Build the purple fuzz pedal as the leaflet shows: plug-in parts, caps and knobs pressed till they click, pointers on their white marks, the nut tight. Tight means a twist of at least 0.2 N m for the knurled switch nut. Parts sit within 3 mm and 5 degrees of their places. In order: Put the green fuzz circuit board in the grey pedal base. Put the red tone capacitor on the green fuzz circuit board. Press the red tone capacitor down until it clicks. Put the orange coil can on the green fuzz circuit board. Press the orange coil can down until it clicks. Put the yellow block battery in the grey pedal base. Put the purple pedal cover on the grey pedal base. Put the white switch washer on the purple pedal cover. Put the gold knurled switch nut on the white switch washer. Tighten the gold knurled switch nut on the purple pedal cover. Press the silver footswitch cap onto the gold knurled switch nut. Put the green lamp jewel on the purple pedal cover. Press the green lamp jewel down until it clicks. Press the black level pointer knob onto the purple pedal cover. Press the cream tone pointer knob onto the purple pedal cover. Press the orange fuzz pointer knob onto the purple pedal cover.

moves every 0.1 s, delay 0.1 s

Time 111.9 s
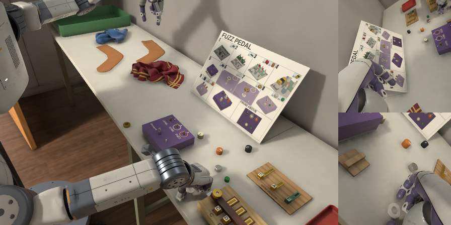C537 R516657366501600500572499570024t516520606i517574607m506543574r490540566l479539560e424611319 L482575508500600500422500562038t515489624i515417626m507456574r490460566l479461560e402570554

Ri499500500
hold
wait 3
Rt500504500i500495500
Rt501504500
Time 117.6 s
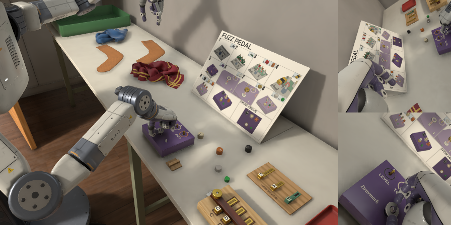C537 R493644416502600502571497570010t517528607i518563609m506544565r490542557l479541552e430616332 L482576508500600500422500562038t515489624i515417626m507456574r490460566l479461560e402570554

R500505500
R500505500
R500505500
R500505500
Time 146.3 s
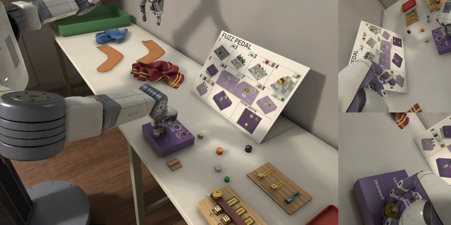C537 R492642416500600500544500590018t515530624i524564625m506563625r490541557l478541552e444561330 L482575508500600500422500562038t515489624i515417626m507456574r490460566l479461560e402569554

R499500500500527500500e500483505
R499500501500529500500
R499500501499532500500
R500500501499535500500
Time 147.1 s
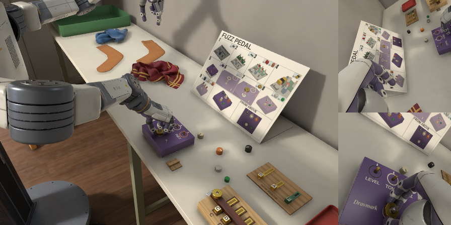C537 R492642416500600501600500510018t515530624i524564625m506563625r490542556l478542551e448562338 L482575508500600500422500562038t515489624i515417626m507456574r490460566l479461560e402570554

R501499501499555500500
R501499500499555500500
R501499500499556500500e511514547
R501499500499556500500
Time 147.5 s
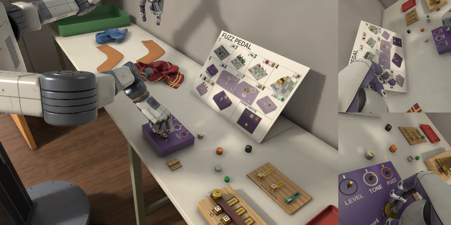C537 R492642416500600501579501439019t515529625i524564625m506563625r490542556l478542551e453566355 L482575508500600500422500562038t515489624i515417626m507456574r490460566l479461560e402570554

R501499500499556501500e506515542
R501500500499555501500
R500499500499548501500
R500499500499528501500t505513496m500494497r500501499
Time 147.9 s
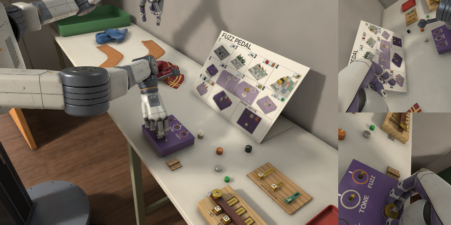C537 R492642416500600501517501401019t514530625i524564625m506563625r490542556l478542551e455573369 L482576508500600500422500562038t515489624i515417626m507456574r490460566l479461560e402570554

R500499499499510501500
R500499499
hold
hold
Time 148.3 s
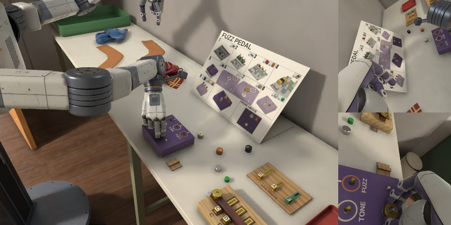C537 R492642416500600500508500400019t516529624i524564625m506562625r490543556l478542551e455574371 L482575508500600500422500562038t515489624i515417626m507456574r490460566l479461560e402570554

R501499499499496500500t502509498i499496499m500496499
R501499499500489500500t500502500i500499500m500499500
R501499499500473500500t500498500i500501500m500502500e500487485
R501499500500456501500t500497500i500503500m500504500
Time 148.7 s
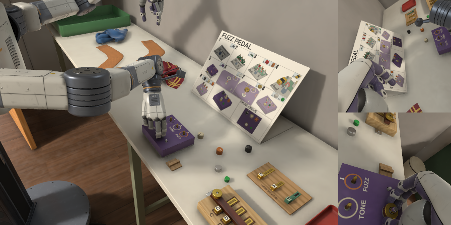C537 R492642416501600500524500403021t516528625i524564626m506563625r490543556l478542551e455572368 L482575508500600500422500562038t515489624i515417626m507456574r490460566l479461560e402570554

R500500500499446501500i500503500
R499501500500444500500e495483461
R500500499500445500500m500501500r500499502l500499501
R500499499500445500500
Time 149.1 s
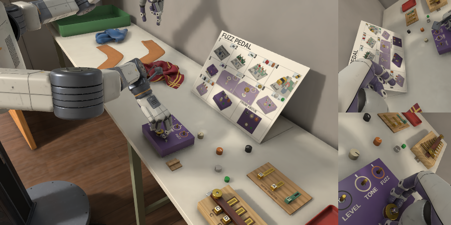C537 R492642416500600500585500447026t516526625i524567626m507567625r490543556l478542551e453565353 L482576508500600500422500562038t515489624i515417626m507456574r490460566l479461560e402570554

R500499499500444500500l500499501e487489455
R500500500500444500500t499500500r500499504l500500503
R499500500500445500500r500499504l501499503e484492460
R500500499501446500500m500501500
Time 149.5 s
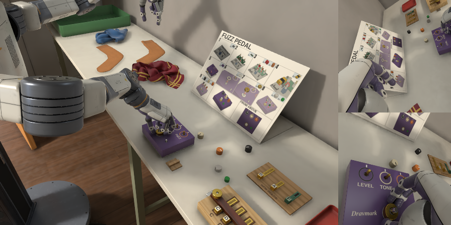C537 R492642416500600499598501522026t516526625i524567626m507567625r490541560l478541554e447562336 L482575508500600500422500562038t515489624i515417626m507456574r490460566l479461560e402569554

R501500499501455500500r500500502l500500502e490485483
R501500499501465500500r500500502l500500502
R501500500500470501500
R501500500500472501500r500500502l500500502
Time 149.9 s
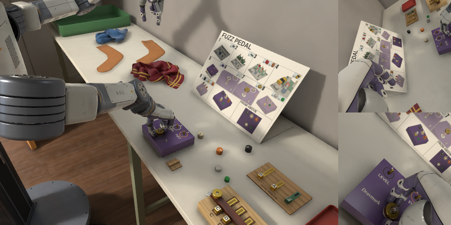C537 R492642416500600499575501566027t515526625i524567626m506568625r490541562l478540556e445557332 L482576508500600500422500562038t515489624i515417626m507456574r490460566l479461560e402570554

R502499500501474500500e499504497
R502500500501474499500r500500502l500500501e498524489
R501500499500474500500r500499502l501499502e498537487
R500500499500474500500
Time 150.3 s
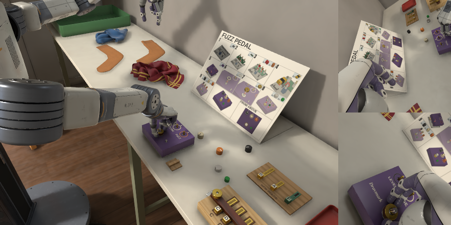C537 R492642416500600499542501591027t515526625i524567626m506568625r490541565l478540558e444563329 L482575508500600500422500562038t515489624i515417626m507456574r490460566l479461560e402570554

R500500500500470500500
R500501500500463500500
R499500500500457500500e510525520
R500500500500451500500
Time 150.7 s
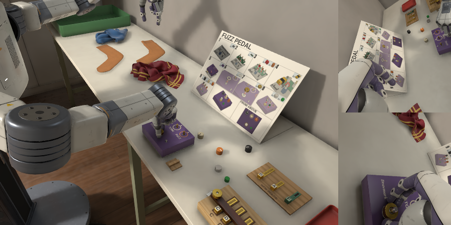C537 R492642416500600499494501600027t515526625i524567626m506568625r490540566l479539559e446574332 L482575508500600500422500562038t515489624i515417626m507456574r490460566l479461560e402570554

R500500501500447500500e516514542
R500501501500444500500
R500500501500444500500e517504560
R500500500499444500500
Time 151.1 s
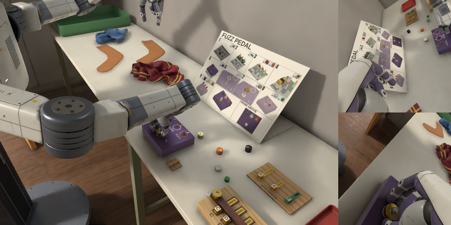C537 R492642416500600501428499569027t515526625i524567626m506568625r490540566l479539559e452579351 L483576508500600500422500562038t515489624i515417626m507456574r490460566l479461560e402570554

R500500500499444500500
R500501500499444499500e505497560
R501500500499449499500
R501500500498467499500
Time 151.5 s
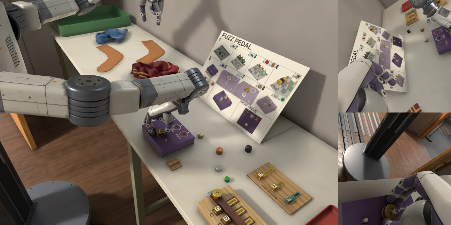C537 R492642416500600502400499509027t516526625i524567626m506568625r490540566l479539559e454579369 L483575508500600500422500562038t515489624i515417626m507456574r490460566l479461560e402569554

hold
R501500499498497499500t499501500
hold
hold
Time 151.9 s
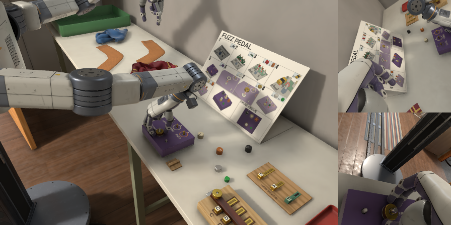C537 R492642416500600500401500488027t515526625i524567626m506568625r490540566l479539559e454578377 L483575508500600500422500562038t515489624i515417626m507456574r490460566l479461560e402569554

R500500500500502500500t500502500i500498500m500499500
R501500499500508500500t500506500i500494500m500495500
R501500499500517500500
R500500499500533500500t500501499i500494499m500495500e502501472
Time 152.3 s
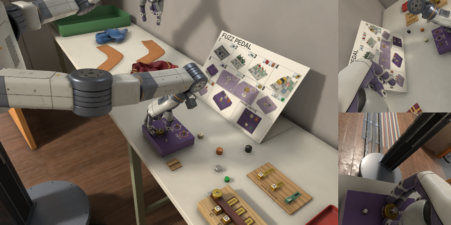C537 R492642416500600500400500499021t514528625i524564626m507564625r490540566l479539559e454579374 L483576508500600500422500562038t515489624i515417626m507456574r490460566l479461560e402569554

R500500499500546500500t501500499i499499499m500498500
R500500498500553500500t502508498i499496499m500499499
R501500499500555500500t503514497i499495499m500496498r500500498l500500498e491499439
R501500500500556499500t502516496i499493498m499493497r500500497
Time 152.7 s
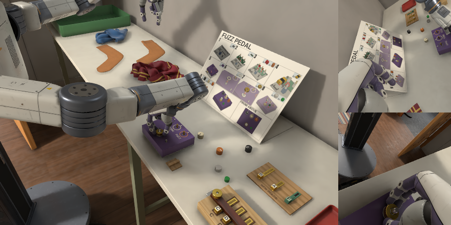C537 R492642416500600499417500555020t514529624i524562625m507565625r490540566l479539559e454579360 L482575508500600500422500562038t515489624i515417626m507456574r490460566l479461560e402570554

R501499500501555499500m499492497l501500497e484493441
R501499500501556499500r500500497
R501499499501555500500r500500497l501501498e482483454
R501499500501549499500l500500498
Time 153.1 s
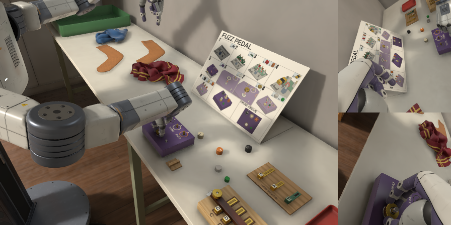C537 R492642416499600498488501599018t515530624i524562625m506565625r491540561l479540556e446575334 L482575508500600500422500562038t515489624i515417626m507456574r490460566l479461560e402570554

R501499500501541499500t501513497r500500497l500500498e491470481 Le501502500
R501499500501537499500
R501499500501533499500t500512497r499501497l500501498e498461501
R501500499500530500500t500513496l500501498e500468506
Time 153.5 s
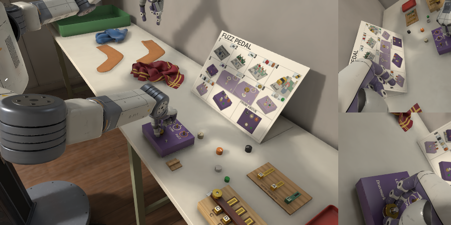C537 R492642416500600500540500592018t515530625i524562625m506565625r490540559l479540553e444562329 L482575508500600500422500562038t515489624i515417626m507456574r490460566l479461560e402570553

R501500499500527500500t500511497m500493497e500486503
R501500499500528500500t500513496m500492497r500501499l500501498e499505497
R500500499500533500500t500511497i499494498m500493497e499521494
R501500499500538500500t500510498i499495499m500494498r500501499
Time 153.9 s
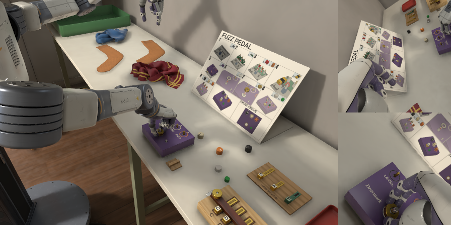C537 R492642416499600500573501569018t514530624i524562625m507565625r490541557l478541551e444562329 L482576508500600500422500562038t515489624i515417626m507456574r490460566l479461560e402570554

R501500499500544499500r500501499
R501499499500549499500t500511497i498494498m499492497r500502499
R501500499500553500500t500513496i498493498
R502500499500555500500i498492498m499491497e517509541
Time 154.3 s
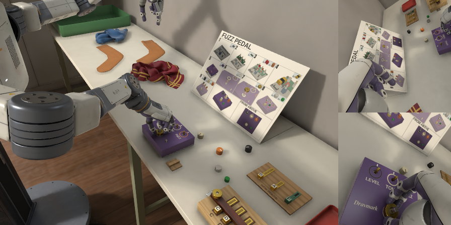C537 R492642416500600501599500510018t514530625i524562626m506565625r490543556l478542551e447569336 L482575508500600500422500562038t515489624i515417626m507456574r490460566l479461560e402570553

R501500499499556500500t500512496i499494498m500493497
R500500499499556500500t500514496i499494498m500493497e514510547
R500500499499555500500t500513497i499495499m500494498
R500499499499555500500t500511497i499497499m500495498e508512545
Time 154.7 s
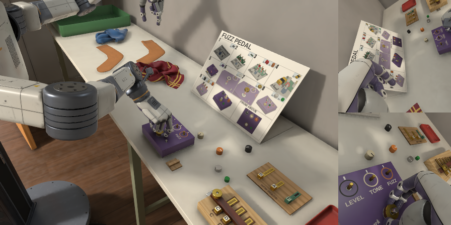C537 R492642416500600501578500437018t513529625i524561625m506564625r490543556l478542551e453573353 L483576508500600500422500562038t515489624i515417626m507456574r490460566l479461560e402570553

R499500499499554501500t501512497i499496499m500494498e505506542
R499500499499554501500t501514496m500493497e503501540
R499500499499547500500t501515496i499495498e502496535
R499499499499527500500
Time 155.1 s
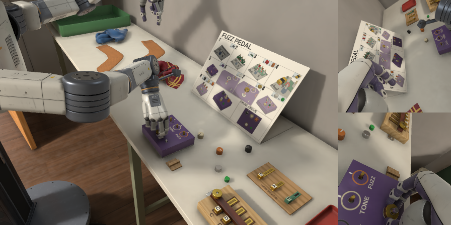C537 R492642416500600500516500401018t513529624i524562625m507564625r490543556l478542551e455574369 L483576508500600500422500562038t515489624i515417626m507456574r490460566l479461560e402570554

R499499499500509500500i499494498
Rm499492497
hold
R499499500500500500500
hold
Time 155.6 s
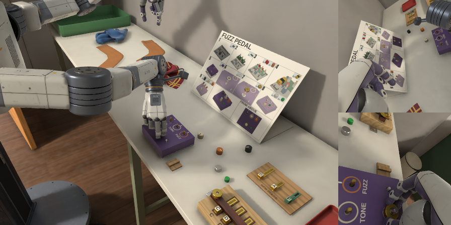C537 R492642416500600500507500400018t513529625i524561625m506564625r490543556l478542551e455574371 L483576508500600500422500562038t515489624i515417626m507456574r490460566l479461560e402570554

hold
hold
R499499500500498500500t502514497i498495499m500493497
R499500499500495500500t501507499i499498500m500497499
R499500499500488500500t500499500i500500499m500501500
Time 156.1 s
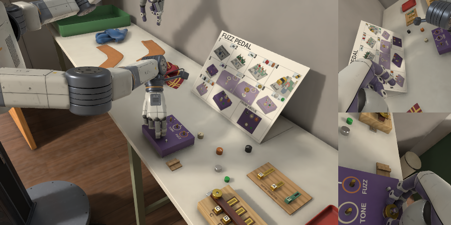C537 R492642416500600500507500400018t514530625i524562626m506564625r490543556l478542551e455574371 L483576508500600500422500562038t515489624i515417626m507456574r490460566l479461560e402570554

R499500499500471500500t499497500i500502500m500502500
R500500499500454500500t499496500i500504500m500504500e500484473
R500500499500445500500
R500500500500443500500m500501500e495480460
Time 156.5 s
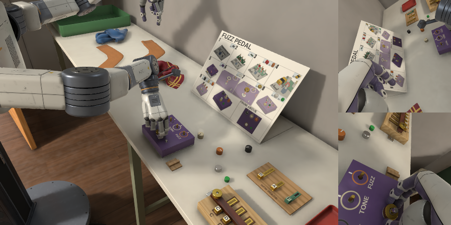C537 R492642416500600500549500413026t514525625i524565626m506567625r490543556l478542551e454569361 L483576508500600500422500562038t515489624i515417626m507456574r490460566l479461560e402570554

R499500500500443500500
R499500500500444500500t499499499
R499500500501444500500e487490454
R499500500501442500500
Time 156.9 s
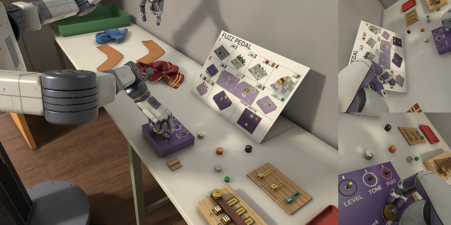C537 R492642416499600499596500472027t513525625i524566626m506567625r490543556l478542551e451564344 L482576508500600500422500562038t515489624i515417626m507456574r490460566l479461560e402570554

R499500500501442500500i500501500r500499501l500500501e483490459
R499500500501445500500t501501500r500498504l500499504
R499500501501453500500i500502500e489485481
R499500501501462500500r500500502l501499502e494482493
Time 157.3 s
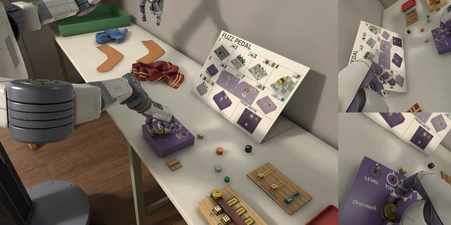C537 R492642415499600499589501546028t513524624i524567626m506567625r490542558l478541553e445559332 L482576508500600500422500562038t515489624i515417626m507456574r490460566l479461560e402570554

R499500501501468500500r500500501
R499500501501471500500
R501499500501473499500e499506496
R501499500500474499500e498523489
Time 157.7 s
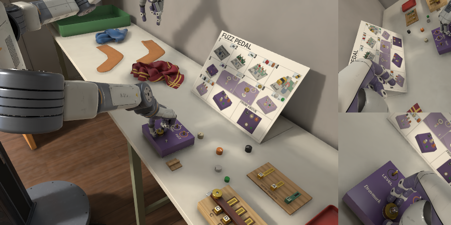C537 R492642416500600499561501579028t514525624i524568625m506567625r490541560l479540554e444555332 L482576508500600500422500562038t515489624i515417626m507456574r490460566l479461560e402570554

R500500499500475500500r500500502l500500502e498537487
R500500499500475501500t501500500
R500500499500470500500t501501500r499500503l500500503
R500500500501463500500
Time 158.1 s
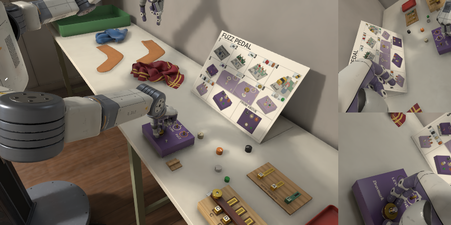C537 R492642416500600499530501596028t514525624i524568626m506567625r490541562l479540556e444569329 L482575508500600500422500562038t515489624i515417626m507456574r490460566l479461560e402570554

R500501501501456500500r500500502l500500502
R500501501500450500500r500500502e513519531
R500500501500446500500
R500499501500444500500l500499501e518507553
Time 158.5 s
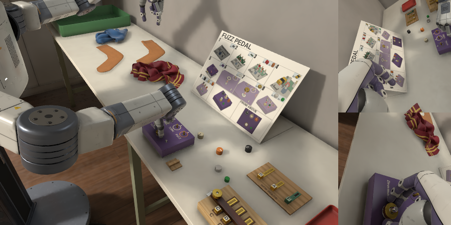C537 R492642416500600500468500595027t515526624i524568626m506567625r490541564l478540558e449578340 L483576508500600500422500562038t515489624i515417626m507456574r490460566l479461560e402570553

R500500501500444500500r500499501
R500500500499444499500
R500501500499444499500r500499501l501500501e508498562
R500500500498444500500
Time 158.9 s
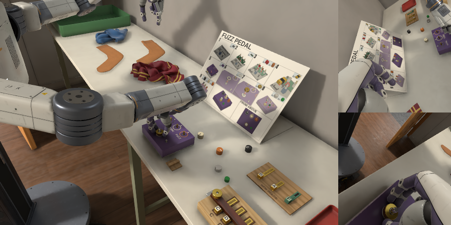C537 R492642416500600501415499553027t515526624i524568626m506567625r490541565l478539559e453580357 L483576508500600500422500562038t515489624i515417626m507456574r490460566l479461560e402570553

R501499500498449500500
R501499500498468499500
hold
R501500498
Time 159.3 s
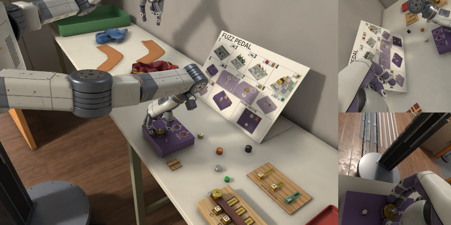C537 R492642416499600501400499491027t515526624i524568626m506567625r490540566l479539560e454579376 L482576508500600500422500562038t515489624i515417626m507456574r490460566l479461560e402570554

hold
hold
hold
R500500500500507500500t500504500i500494500m500495500
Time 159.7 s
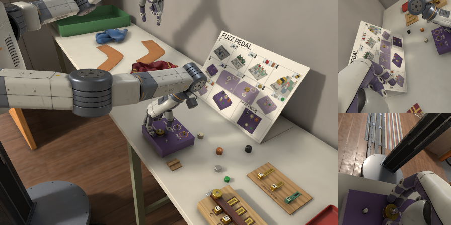C537 R492642416500600500401500489027t515526624i524568626m506567625r490540566l479539560e454578376 L482576508500600500422500562038t515489624i515417626m507456574r490460566l479461560e402570554

R500500500500517500500
R501501499500533500500t500504500i500494500m500495500e500500472
R501501499500546500500t501500500i499498500m500499500
R501500499500554500500t501505499i499497499m500498499r500500499l500500499
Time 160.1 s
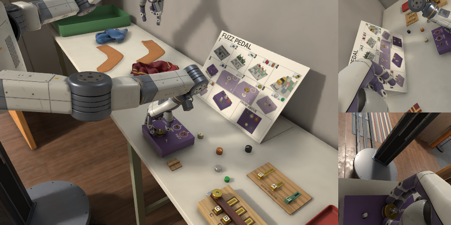C537 R492642416500600500401500512021t514528624i525564626m506563626r490540566l479539560e454579371 L482576508500600500422500562038t515489624i515417626m507456574r490460566l479461560e402570554

R500500499501556500500t502510498i498494498m500495498r500500497l500500497e492499438
R500500499501556500500t502514496i499493497m500493497
R500500500501556499500i499494498r500500497l501500497
R501500500501555499500t502512497r500500497l501501498e483490448
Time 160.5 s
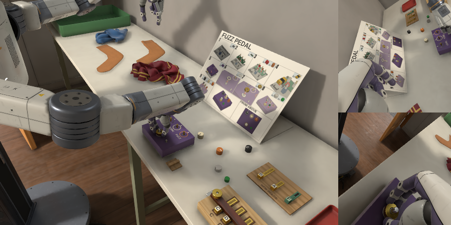C537 R492642416500600499436501577019t514529624i524563625m506564626r490540564l479539557e451578348 L483575508500600500422500562038t515489624i515417626m507456574r490460566l479461560e402570554

R501499500501554499500l501501498
R501499500501548500500r500500497l500500498
R501499500501542500500l500500498e491471481 Le501500500
R501499500501537499500r500501497l500500498
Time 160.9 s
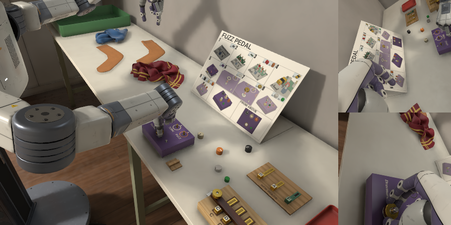C537 R492643416499600499511501599019t515529624i524563625m507564625r490540560l479540554e444570329 L482575508500600500422500562038t515489624i515417626m507456574r490460566l479461560e402570554

R501499500500533499500t501508498i499496499m499495498l500501498e499461502
R500499500500529500500r500501498l500501498e500468506
R500499500500527500500r500501498e500483504
R500500500500528500500l500501499e499505497
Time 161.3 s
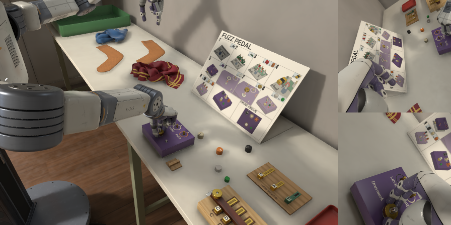C537 R492642416500600499552501585020t515529624i524563625m506564625r490541557l478541552e444558330 L482576508500600500422500562038t515489624i515417626m507456574r490460566l479461560e402570554

R500500500500533500500r500501499e499523493
R501500499500538500500r500502499
R501500499500544499500
R501500500500550499500
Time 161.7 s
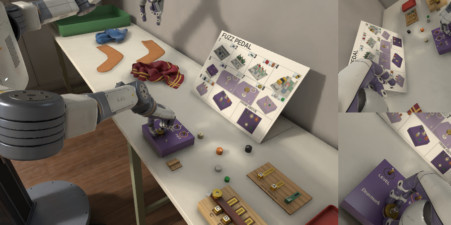C537 R492642416499600500585501552020t515529624i524563626m506564625r490543556l478542551e445566330 L483575508500600500422500562038t515489624i515417626m507456574r490460566l479461560e402570554

R501500500500554500500e515510532
R501499499500555500500t500510497i499494498
R501499499499555500500t500512497m500494498e516507545
R500500500499556500500
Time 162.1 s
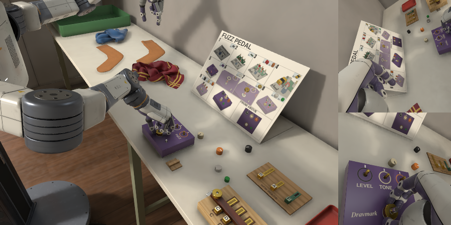C537 R492642416500600501598500481019t515528624i524562625m506563625r490543556l478542551e451570344 L483576508500600500422500562038t515489624i515417626m507456574r490460566l479461560e402570553

R500500500499555500500t501512497i499496499m500496499
R500500499499555500500t502513496i499496499m500495498e508512545
R500500499499555501500t502512497e505504542
R500499499499554500500t502510497i499496499m500496498e503501540
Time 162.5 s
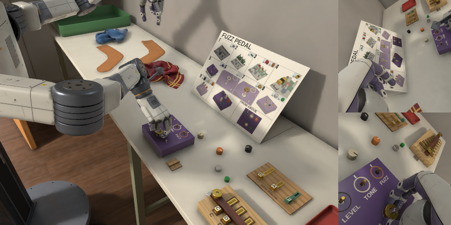C537 R492642416500600500557500418019t514528624i524562625m506563625r490543556l478542551e454575362 L482576508500600500422500562038t515489624i515417626m507456574r490460566l479461560e402570553

R499499499500547500500t502512497m500495498e502497533
R499500500500528500500t502513497
Ri499495499
Rt501509498i499497499m500496499
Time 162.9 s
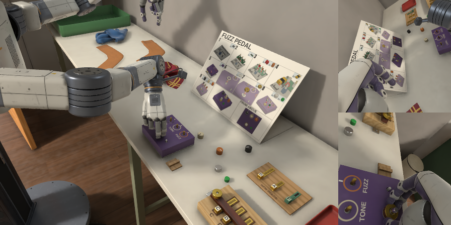C537 R492642416500600500507500400019t514529624i524562625m506563625r490543556l478542551e455574371 L483576508500600500422500562038t515489624i515417626m507456574r490460566l479461560e402570554

hold
Rt501508498
R500499499500496500500t500503499i500499500m500498499
R500499499500492500500t500499500i500501500m500501500
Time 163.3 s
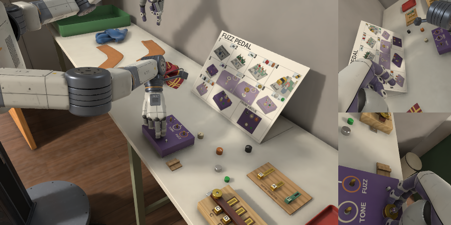C537 R492642416500600500509500400020t514528624i524563625m506563625r490543556l478542551e455574370 L483576508500600500422500562038t515489624i515417626m507456574r490460566l479461560e402570554

R500499499500476500500t500497500i500503500m500503500
R500500500500459500500t500497500i500503500m500504500e500483477
R500500500500448500500
R500500500500444500500t500501500i500503500r500499502l500499501
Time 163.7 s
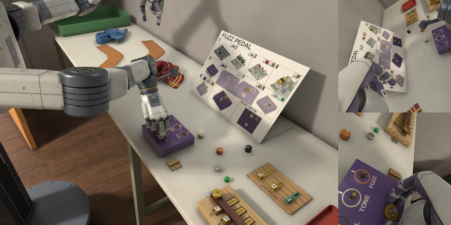C537 R492642416500600500555500417027t514524624i524566625m506567625r490543556l478542551e454569362 L483576508500600500422500562038t515489624i515417626m507456574r490460566l479461560e402570554

R500500500500445500500t500501500r500498504l501498503e493484458
R499500500501445500500r500499503l501497504
R500499500501445500500r500499506l501499505e487489453
R500499500501444500500e485489456
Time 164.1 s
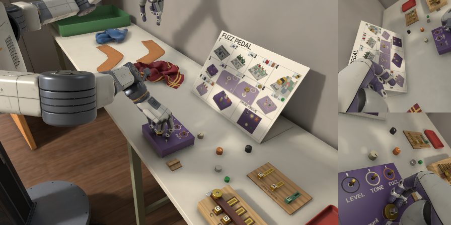C537 R492642416500600500598500479027t515525624i524568625m506568625r490541560l479539555e451564345 L483576508500600500422500562038t515489624i515417626m507456574r490460566l479461560e402570554

R500500499500444500500r500499505l500500503
R500500500501445500500
R501500500501453500500l500500502e489489479
R501500500501463500500r500500501e494481493
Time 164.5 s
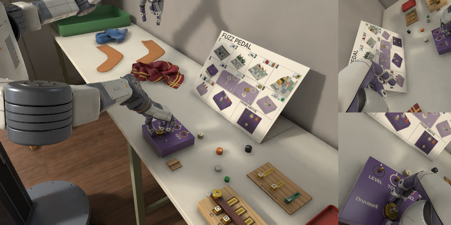C537 R492642416500600499586501552027t514525624i524568625m506568625r491540565l479539559e445560332 L482575508500600500422500562038t515489624i515417626m507456574r490460566l479461560e402570554

R501500500501470500500
R501500500501472500500
R502499500500474500500e499503497
R502499500500475500500e498520490
